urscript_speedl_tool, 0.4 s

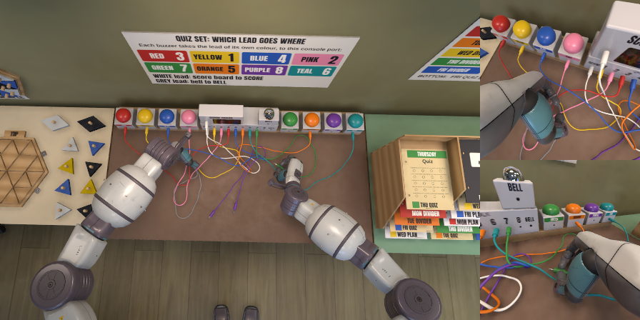R 182 1232 242, -33 90 27, 63 0 78, 0, tips 24 42 133, 28 67 135, 9 54 86. L -179 1143 242, 53 80 -28, 57 -58 -58, 10, tips 24 -36 133, 26 -80 135, 9 -55 93. Base. Camera 1236, 1 98 22, 100 -1 0

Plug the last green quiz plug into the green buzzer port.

speedl(in_tool([0.017, -0.002, -0.091, 0.00, 0.00, 0.00]), a=5) # right
rq_move(254) # right
set_thumb([-0.002, -0.012, 0.008]) # right
set_index([-0.003, 0.010, 0.006]) # right
set_middle([0.000, 0.001, -0.013]) # right
speedl(in_tool([0.000, 0.000, 0.000, 0.00, 0.00, 0.00]), a=5) # left
rq_move(232) # left
set_thumb([0.000, 0.000, 0.000]) # left
set_index([0.000, 0.000, 0.000]) # left
set_middle([0.000, 0.000, 0.000]) # left
set_base([0.000, 0.000, 0.000])
